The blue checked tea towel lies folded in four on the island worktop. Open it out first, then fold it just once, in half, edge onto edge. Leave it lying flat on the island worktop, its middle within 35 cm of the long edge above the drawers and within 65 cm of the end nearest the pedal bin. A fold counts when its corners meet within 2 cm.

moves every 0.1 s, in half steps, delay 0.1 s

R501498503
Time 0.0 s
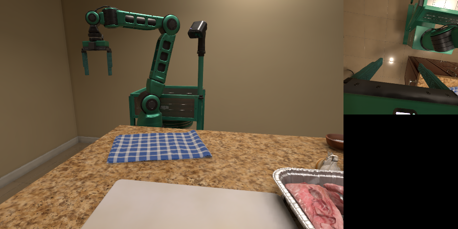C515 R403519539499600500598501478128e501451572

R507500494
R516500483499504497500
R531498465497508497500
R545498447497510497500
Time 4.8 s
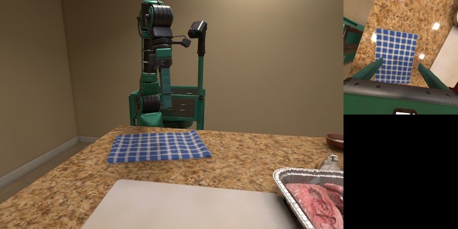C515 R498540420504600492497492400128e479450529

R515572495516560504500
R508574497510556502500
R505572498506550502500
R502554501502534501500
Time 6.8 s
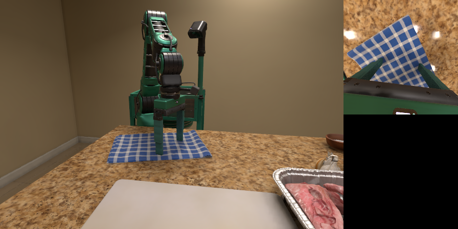C515 R500573419500600500448500415128e484456513

hold
R501500503
R501506503
R499510502
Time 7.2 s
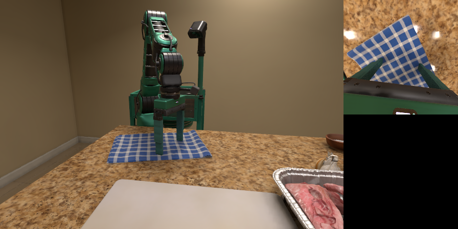C515 R500574419500600500448500415128e484456512

R501498503
hold
hold
hold
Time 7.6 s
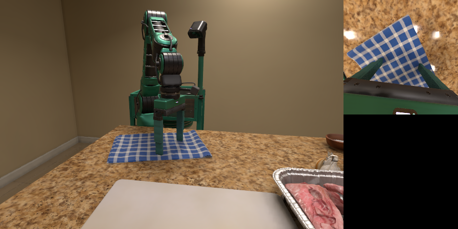C515 R500574419500600500448500415128e484456512

hold
hold
hold
R503502503500498500500
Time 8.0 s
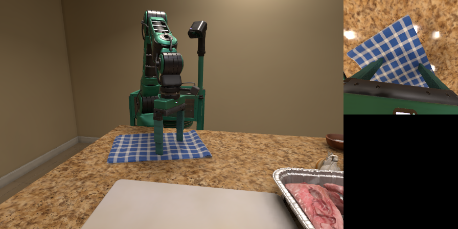C515 R500574419500600500448500415128e484456513

R505504504500494500500
R509504506500484500500
R514504508500476500500
R518504509500470500500
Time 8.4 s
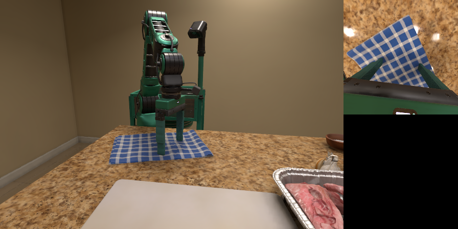C515 R501574419500600500457500410128e485456513

R521504513500464500500
R520504515500462500500
R520504515500462500500
R518504514500462500500
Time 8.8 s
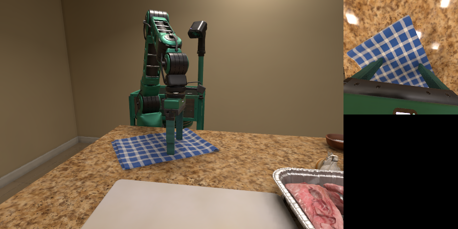C515 R505574421500600500481500402128e487456514

R519504516500462500500
R517504516502462501500
R517504516502462501500
R516504515500462500500
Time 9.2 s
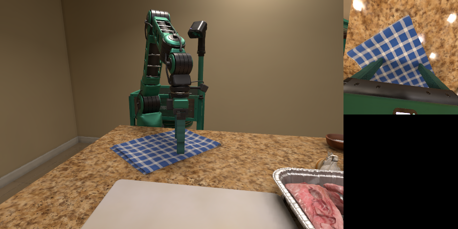C515 R509574423500600500508500400128e488455516

R513504516500460500500
R514504514500460500500
R512504513500462500500
R510504513502464501500
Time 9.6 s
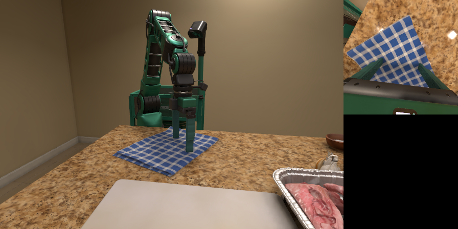C515 R511574426500600500536500407128e489455518

R510504513502464501500
R510504513500462500500
R507504514500460500500
R508504512500462500500
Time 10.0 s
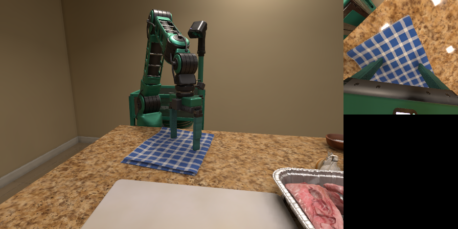C515 R513574428500600500559500419128e490455519

R509504510500462500500
R508504507500462500500
R509502506500460500500
R512502503500462500500
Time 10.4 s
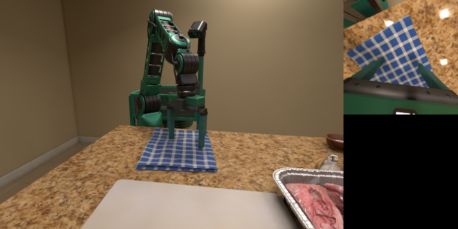C515 R514574429500600500579500438128e491454520

R513504501500462500500
R511504500500462500500
R512502498500462500500
R514502497500462500500
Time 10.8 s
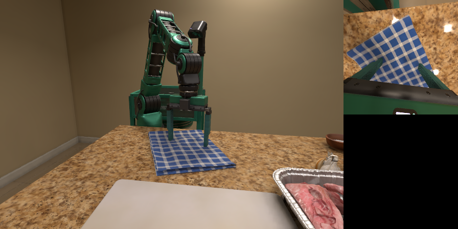C515 R517574428500600500592500462128e492455519

R512504496500462500500
R513504494500462500500
R514504493500462500500
R514504493500462500500
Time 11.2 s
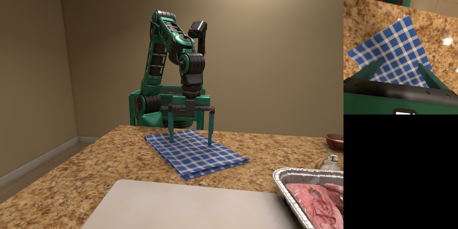C515 R519574426500600500599500488128e494456518

R512504492500460500500
R513504488500460500500
R517504485500462500500
R518504481500462500500
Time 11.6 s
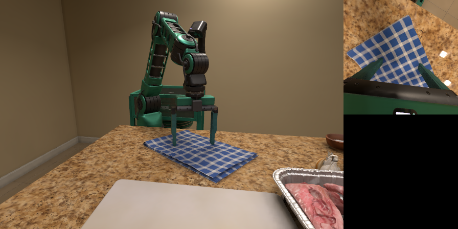C515 R522574423500600500599500516128e497458515

R520504476500462500500
R523504468500462500500
R526504461500464500500
R528504457498462499500
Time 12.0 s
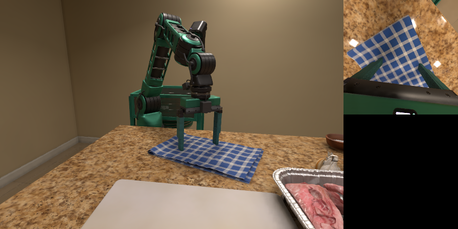C515 R527574417500600501591500542128e501462509

R529504455498462499500
R531504454500464500500
R531504450500466500500
R525506443498476499500
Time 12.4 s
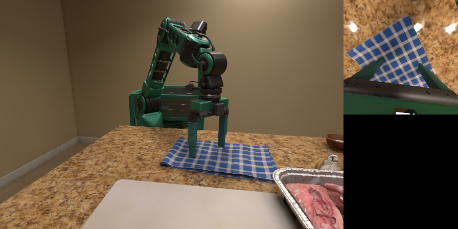C515 R533574406500600500577500564128e505468500

R519506437498486499500
R511506446
R506504457
R501498477
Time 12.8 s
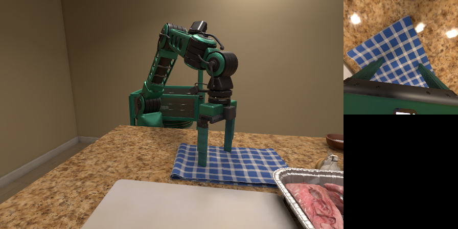C515 R535574395500600500572500569128e505476490

R500490494
R500468500
R501448503
R501458503
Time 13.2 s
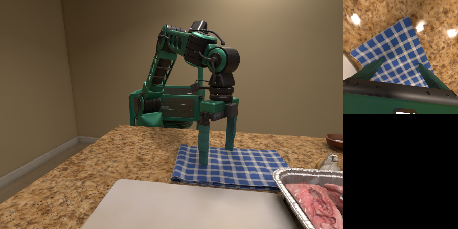C515 R535568393500600500573500569128e503475490

hold
hold
hold
R512498507500502500460
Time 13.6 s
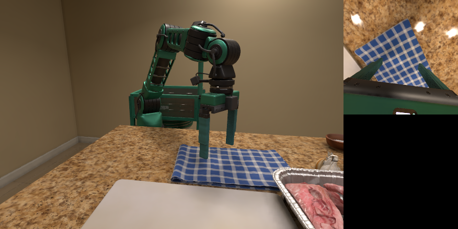C515 R535566393500600500573500569128e502475490

R529498509500504500460
R550498514500506500460
R567498516500508500460
R582496520500510500460
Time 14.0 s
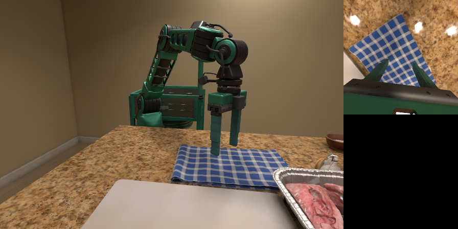C515 R545566395500600500575500566088e506476490

R592494524500512500460
R594496523499514502460
R594496523499512502482
R586498522500510500500
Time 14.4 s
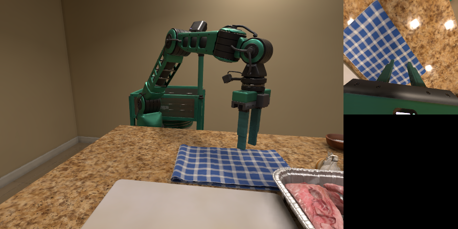C515 R565565400499600500581500558048e514481489

R568498519498510499500
R550498514
R534496512500504500500
R517498507
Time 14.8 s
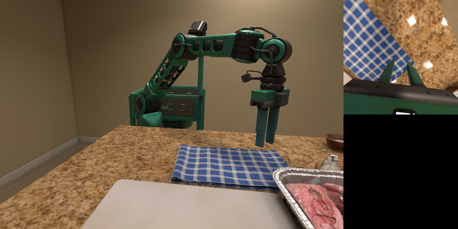C515 R576565402499600500584500554044e519485488

hold
hold
hold
R500510504
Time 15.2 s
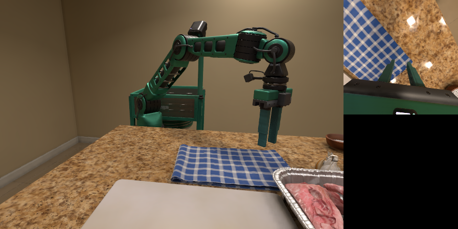C515 R577565402500600500584500554044e520485488

R501524507
R503528508
R501524507
R500520504
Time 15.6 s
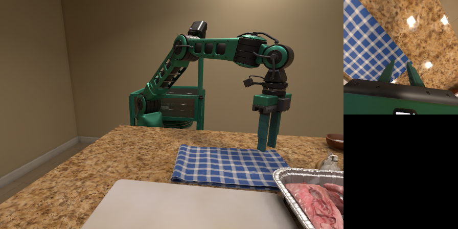C515 R578570403500600500584500554044e521485489

R500518504
R501514503
R501512503
R500506504
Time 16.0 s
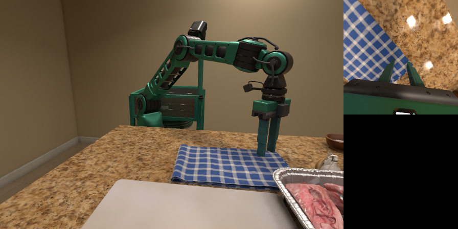C515 R578573403500600500584500554044e521486489

hold
R500504504500500500500
hold
R500504504500500500490
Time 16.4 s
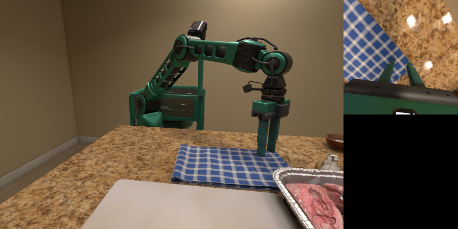C515 R578573403500600500584500554044e521485489

R500504504500500500490
R501506503499500502490
hold
R499506502499500502490
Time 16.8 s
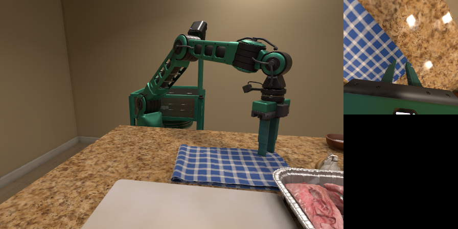C515 R578573403500600500584500554034e521485489

R499506504500500500490
R499506504500500500490
R499506504501500503490
R499506502501500503491
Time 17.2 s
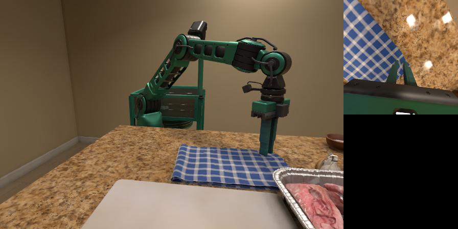C515 R578573403501600500584500554015e521485489

R499506502499500502493
hold
R499506504500500500495
hold
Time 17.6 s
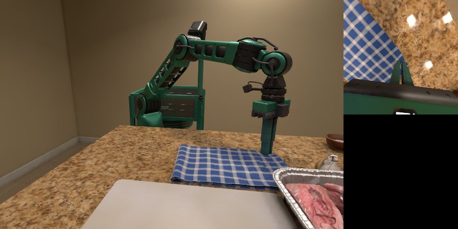C515 R578573403501600500584500554000e521485489

hold
hold
hold
hold
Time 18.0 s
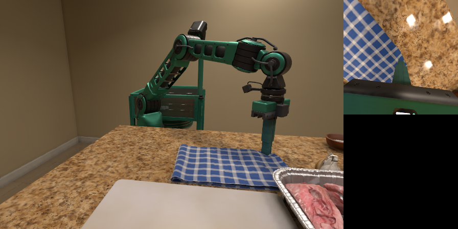C515 R578573403501600500584499554000e521485489

hold
hold
hold
hold
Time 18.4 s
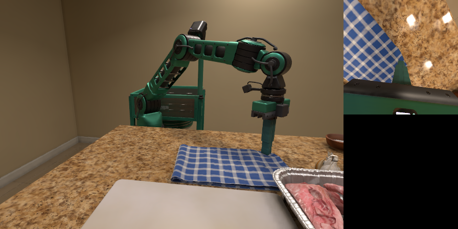C515 R578573403501600499584499554000e521485489

hold
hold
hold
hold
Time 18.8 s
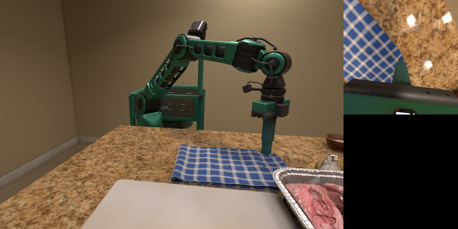C515 R578573403501600499584499554000e521485489

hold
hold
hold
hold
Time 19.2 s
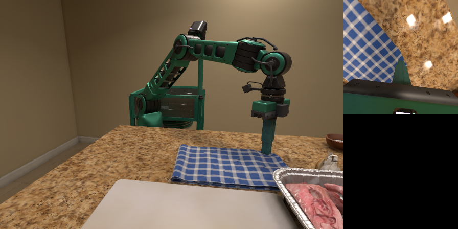C515 R578573403501600499584499554000e521485489

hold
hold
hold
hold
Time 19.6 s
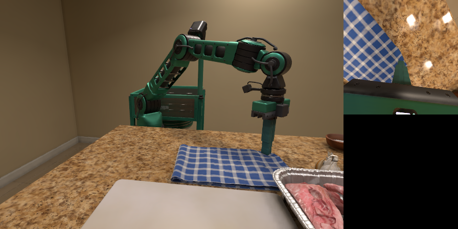C515 R578573403501600499584499554000e521485489

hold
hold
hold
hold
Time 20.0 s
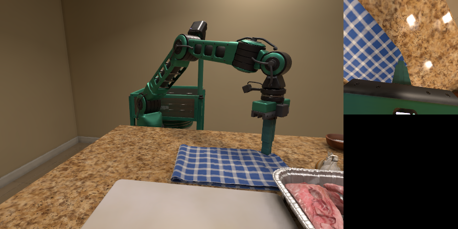C515 R578573403501600499584499554000e521485489

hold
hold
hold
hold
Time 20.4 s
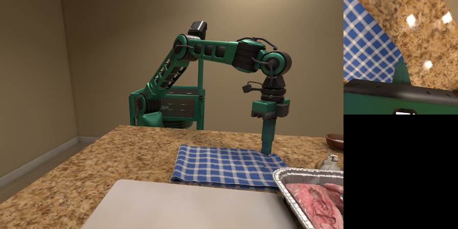C515 R578573403501600499584499554000e521485489

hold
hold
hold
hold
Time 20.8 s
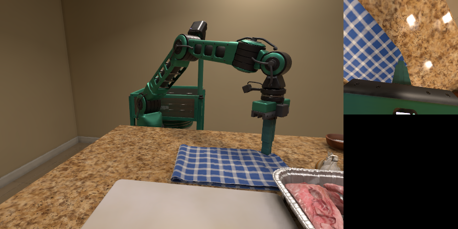C515 R578573403501600499584499554000e521485489

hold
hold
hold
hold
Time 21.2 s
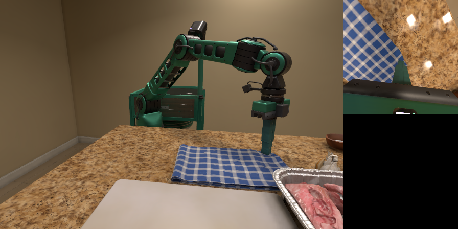C515 R578573403501600499584499554000e521485489

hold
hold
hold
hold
